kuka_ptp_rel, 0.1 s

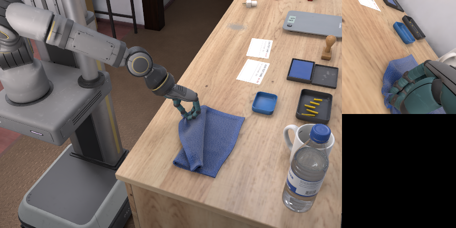R joints -48 44 56 100 118 -21 -152, 6 525 792, -2 5 -100, -30 95 5, 0, tips 13 37 101, 19 47 104, 4 45 103. Torso joints 415. Camera 641 787 1411, -67 -33 -66, -40 92 -5

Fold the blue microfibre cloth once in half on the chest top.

PTP_REL {A1 0.43, A2 -0.11, A3 0.75, A4 -0.19, A5 0.40, A6 -0.42, A7 -0.47}
